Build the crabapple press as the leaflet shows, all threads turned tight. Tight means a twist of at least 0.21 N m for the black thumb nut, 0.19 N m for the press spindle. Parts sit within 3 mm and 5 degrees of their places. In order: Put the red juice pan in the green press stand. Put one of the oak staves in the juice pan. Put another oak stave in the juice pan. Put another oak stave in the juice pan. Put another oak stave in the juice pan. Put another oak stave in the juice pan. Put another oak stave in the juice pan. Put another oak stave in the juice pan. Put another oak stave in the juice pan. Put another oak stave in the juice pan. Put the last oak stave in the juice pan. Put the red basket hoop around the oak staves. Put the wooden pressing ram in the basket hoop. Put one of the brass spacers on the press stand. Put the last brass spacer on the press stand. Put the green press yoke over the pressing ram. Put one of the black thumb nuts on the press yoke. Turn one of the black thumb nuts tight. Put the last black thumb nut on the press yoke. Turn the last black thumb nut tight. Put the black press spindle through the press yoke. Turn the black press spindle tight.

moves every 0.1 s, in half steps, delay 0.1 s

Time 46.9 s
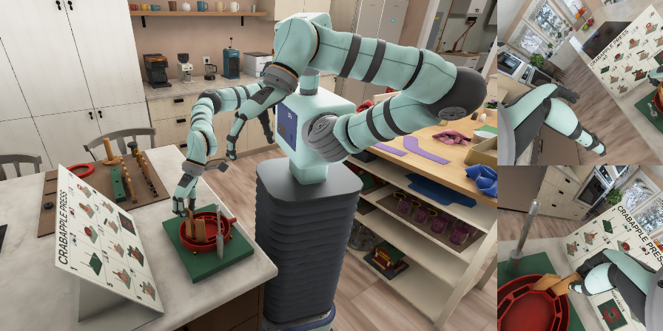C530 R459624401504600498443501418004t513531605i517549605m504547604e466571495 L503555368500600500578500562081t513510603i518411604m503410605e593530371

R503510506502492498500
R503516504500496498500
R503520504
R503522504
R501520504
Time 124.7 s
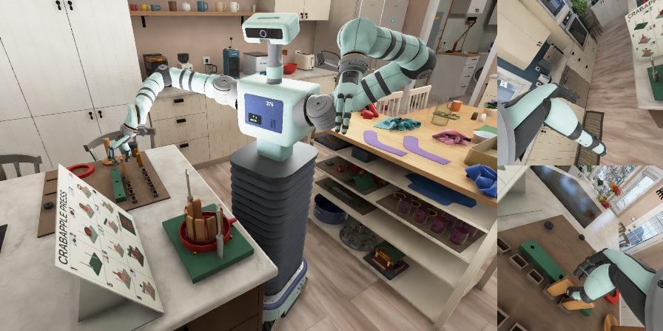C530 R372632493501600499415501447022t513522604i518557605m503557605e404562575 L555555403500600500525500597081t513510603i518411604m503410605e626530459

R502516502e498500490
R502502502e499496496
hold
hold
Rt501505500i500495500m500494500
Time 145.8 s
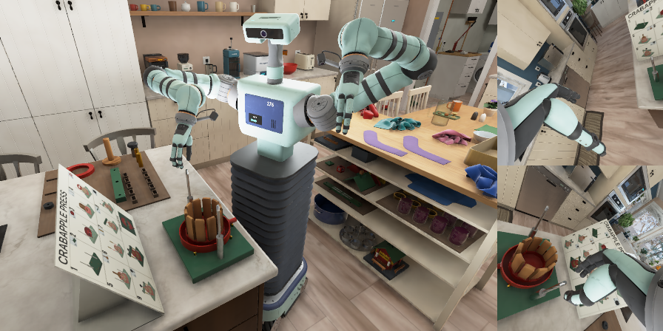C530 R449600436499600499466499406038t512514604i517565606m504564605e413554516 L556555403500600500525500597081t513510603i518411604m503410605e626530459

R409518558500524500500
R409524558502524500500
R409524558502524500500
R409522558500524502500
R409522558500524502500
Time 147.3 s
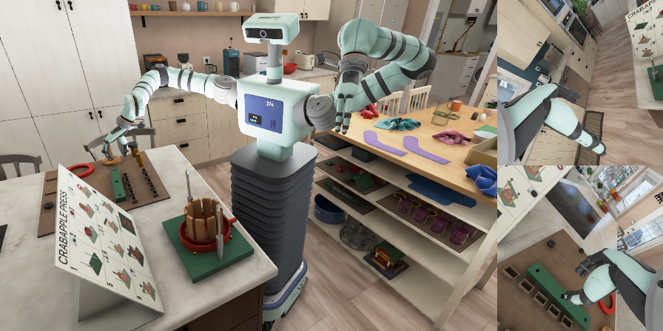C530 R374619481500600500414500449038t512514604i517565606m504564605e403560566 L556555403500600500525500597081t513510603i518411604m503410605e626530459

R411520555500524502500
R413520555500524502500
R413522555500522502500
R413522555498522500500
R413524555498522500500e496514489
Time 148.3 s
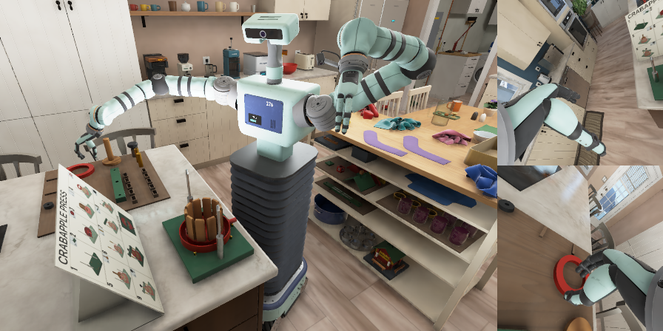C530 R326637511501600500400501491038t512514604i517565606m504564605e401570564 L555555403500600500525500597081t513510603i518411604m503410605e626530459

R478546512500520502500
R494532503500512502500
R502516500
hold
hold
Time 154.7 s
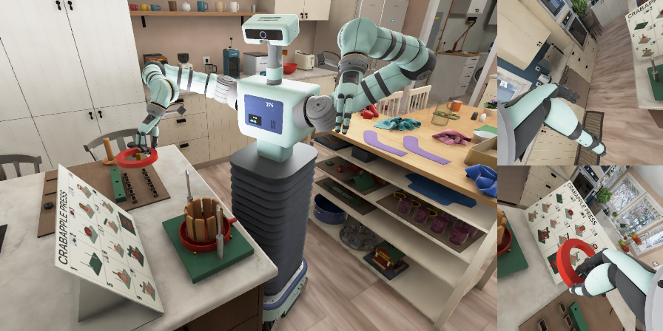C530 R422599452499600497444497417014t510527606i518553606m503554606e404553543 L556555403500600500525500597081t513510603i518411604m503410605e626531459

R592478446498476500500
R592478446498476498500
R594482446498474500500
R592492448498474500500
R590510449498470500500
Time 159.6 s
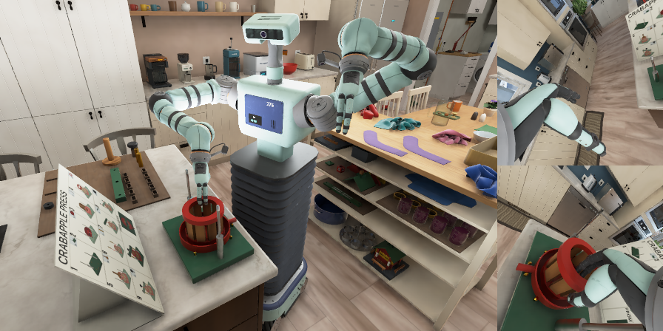C530 R467628425501600498501498400035t506516604i518563605m504564605e417576505 L556555403500600500525500597081t513510603i518411604m503410605e626530459

hold
R500480502t506495501i500505500m500503500
R499458504500502500500
R497438507500512500500m500503500
R491426508500522500500
R479422516500530500500t501499500
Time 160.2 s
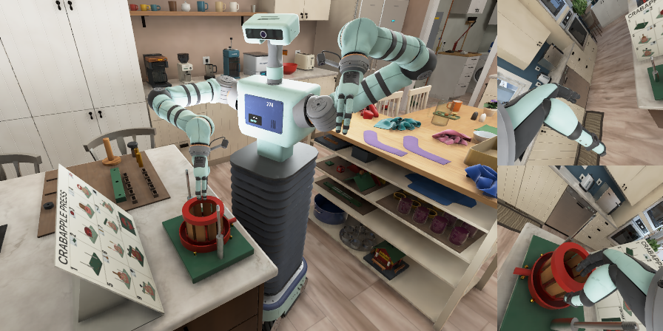C530 R467620425501600498497498400043t512512605i518567605m504567605e417570505 L556555402500600500525500597081t513510603i518411604m503410605e626530459

R464424527500534500500
R444434539500536500500
R428446550502538500500
R417458556502536500500
R409468560502534500500
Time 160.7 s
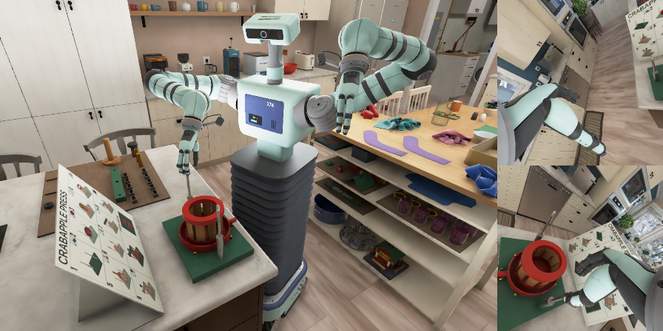C530 R455602433501600498466498406044t512511605i518568605m504568605e414555514 L556555402500600500525500597081t513510603i518411604m503410605e626530459

R408480562502532500500
R408486564502530502500
R406488564502532502500
R408490564500534500500
R409492566500534500500
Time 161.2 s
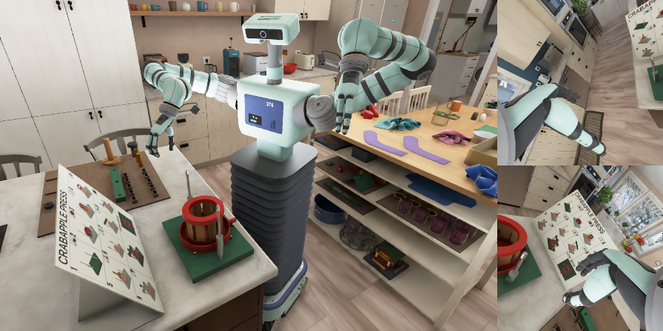C530 R430597449501600498439499421044t512511605i518568605m504568605e407549534 L556555403500600500525500597081t513510603i518411604m503410605e626531459

R409492568502532500500
R411494570502532502500
R411498570502534502500
R414500571502534500500
R416500573502534500500
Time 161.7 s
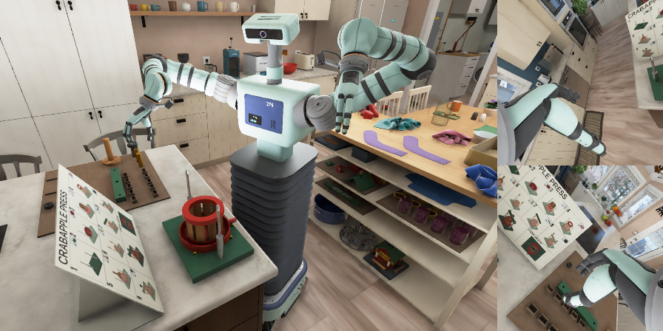C530 R405596467500600498417499444044t512511605i518568605m504568605e404549554 L556555403500600500525500597081t513510603i518411604m503410605e626530459

R418502572502534502500
R420504574500534502500
R421506576500532502500
R423508578502532500500
R423508580502534500500
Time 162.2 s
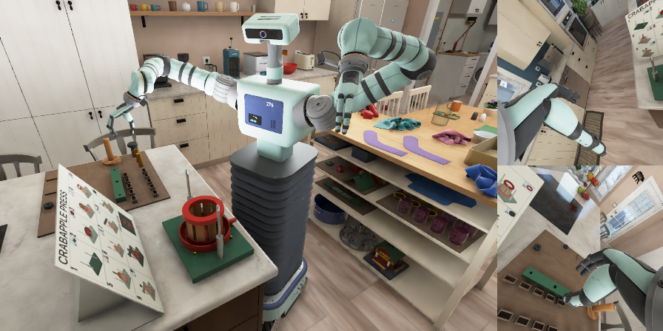C530 R385597485500600498405500470044t512511605i518568605m504568605e406550569 L556555403500600500525500597081t513510603i518411604m503410605e626530459

R425510579500534502500
R427514579500532502500e510500533
R430514580502532502500
R430514582502530502500
R430518582500528500500
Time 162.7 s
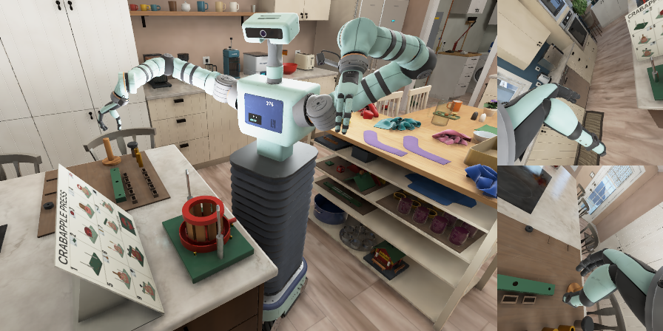C530 R361601508500600499400500504044t512511605i518568605m504568605e408551579 L556555403500600500525500597081t513510603i518411604m503410605e626530459

R430520580500528500500
R432524580500528502500
R436534573500532502500
R443540566502534502500
R460542546502534502500
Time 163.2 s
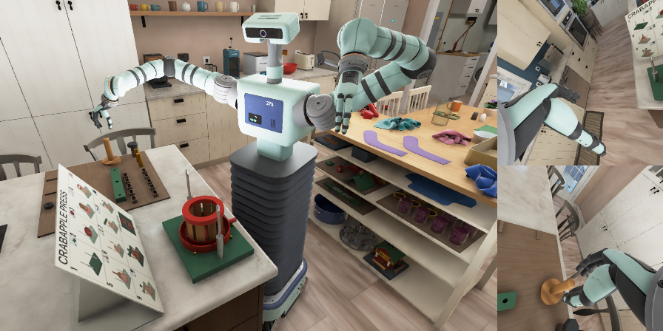C530 R342609530501600499405501532044t512511605i518568605m504568605e409554583 L555555403500600500525500597081t513510603i518411604m503410605e626530459

R477542527500530502500
R490536512500522502500
R499526504500512502500
R504512501
hold
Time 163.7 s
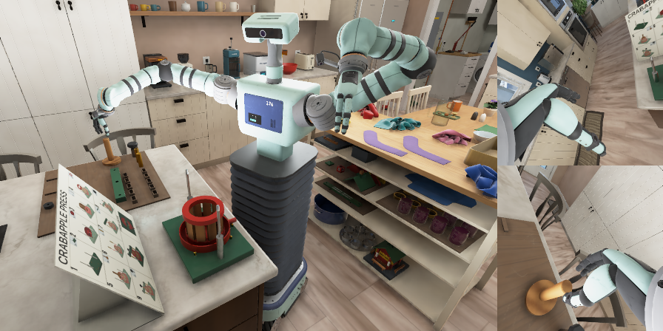C530 R335620537500600500415500553044t512511605i518568605m504568605e406558578 L555555403500600500525500597081t513510603i518411604m503410605e626530459

R502496500500500500500
R502496500
R502498500
R504506499
R506516499
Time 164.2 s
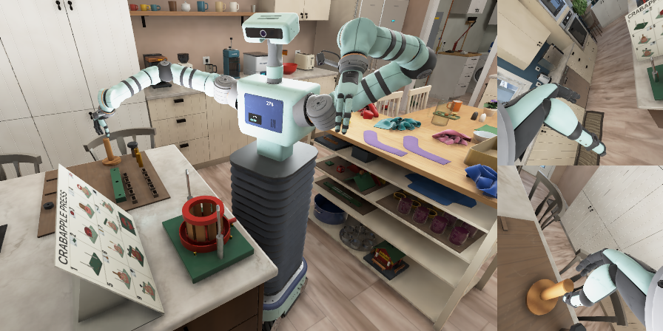C530 R335621537500600500415500553044t512511605i518568605m504568605e406558578 L555555403500600500525500597081t513510603i518411604m503410605e626530459

R506526499e496502491
R504530501
R502524502
R502518502
R502508502
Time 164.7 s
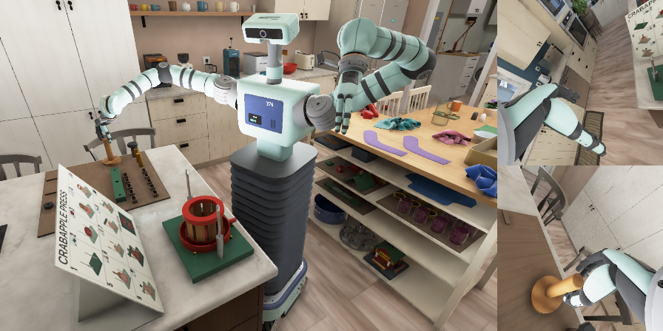C530 R336628537500600500415500553044t512511605i518568605m504568605e405559576 L555555403500600500525500597081t513510603i518411604m503410605e626530459

R502500502
hold
hold
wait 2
R506496499
hold
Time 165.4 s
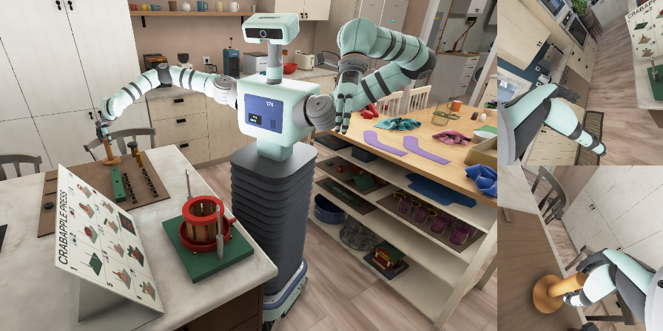C530 R336630537500600500415500553044t512511605i518568605m504568605e405560576 L555555403500600500525500597081t513510603i518411604m503410605e626530459

hold
hold
R502496500t502511500i500492500m500492500
Rt501513501i501494502m499494502
Rt501513500i501494501m499493501
Rt501513500i501494501m500492500
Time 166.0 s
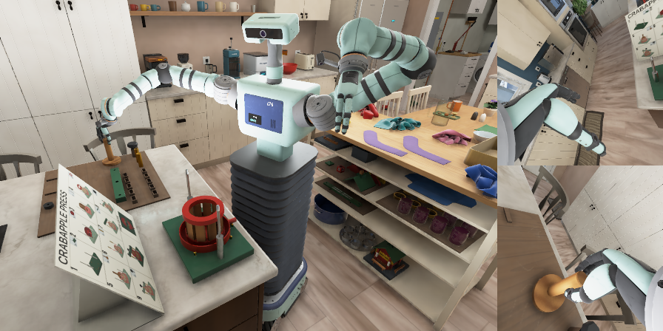C530 R336630536500600500415500553030t514520605i519563606m503562606e405560576 L555555403500600500525500597081t513510603i518411604m503410605e626530459

Rt502514498i500491499m500491498
Rt502512498i499491499m500491498
Rt502519495i499491499m500490498
Rt500519494i499491498m501490497
Rt499520494i499490498
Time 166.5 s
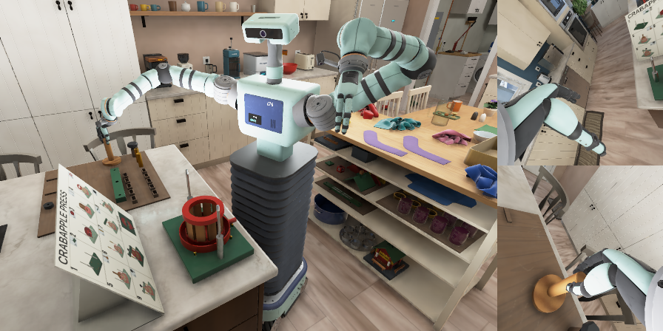C530 R336630536500600500415500553018t516527606i519557607m502558607e405560576 L555555403500600500525500597081t513510603i518411604m503410605e626530459

Rt497520494
Rt496520494
hold
R502494502
R502480502
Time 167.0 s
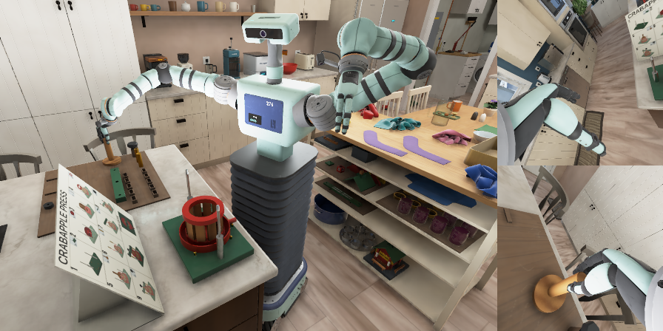C530 R336630536500600500415500553017t513528606i519557607m502559607e405560576 L555555403500600500525500597081t513510603i518411604m503410605e626530459

R504460499500496500500
R516440489500488500500
R532426476500480500500
R549424456500478500500
R561430444500478498500
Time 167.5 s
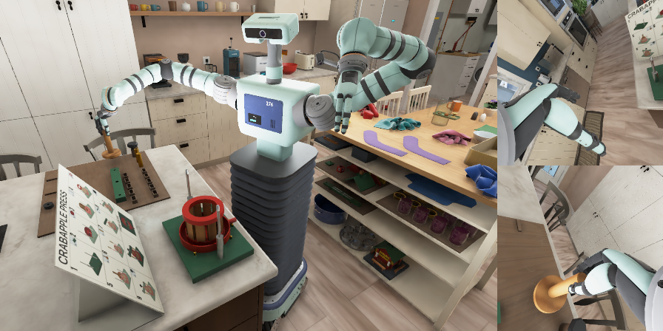C530 R339618534500600500411500546017t511528606i519556607m502559607e407556580 L555555403500600500525500597081t513510603i518411604m503410605e626530459

R569440436500482498500
R573448433500484500500
R573452431500484500500
R575454431500484498500
R577454431500482498500
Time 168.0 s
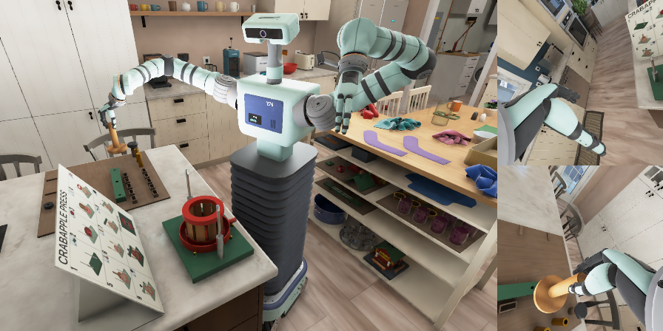C530 R359602515499600500404499528017t511528606i519556607m502559607e408552579 L555555403500600500525500597081t513510603i518411604m503410605e626530459

R578456430500482498500e495478464
R577456431500482498500
R576456429500482500500
R576460429500482500500
R577462431500482498500
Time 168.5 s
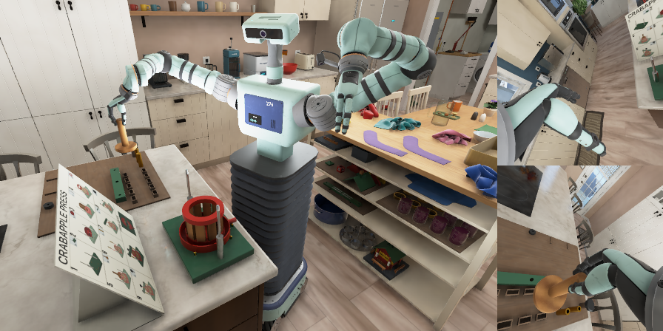C530 R380591495499600500401499511017t511528606i519556607m502559607e407546569 L556555403500600500525500597081t513510603i518411604m503410605e626530459

R577462431500480498500
R577462431500480500500
R578464430500482500500
R577466431500482498500
R577468431500480498500
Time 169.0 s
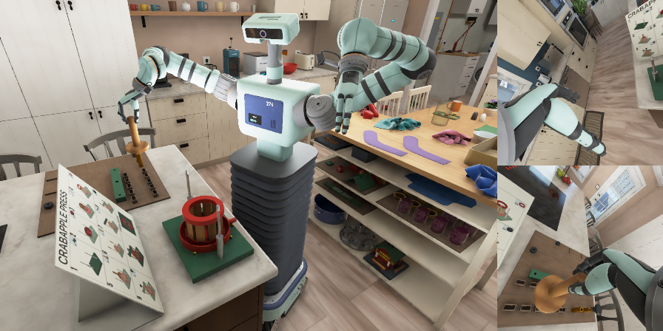C530 R401581476500600500400500494017t511528606i519556607m502559607e408539552 L556555403500600500525500597081t513510603i518411604m503410605e626530459

R577468431498480500500
R578470430498480500500
R578472430500482498500
R577474431500482498500
R577476431498480500500
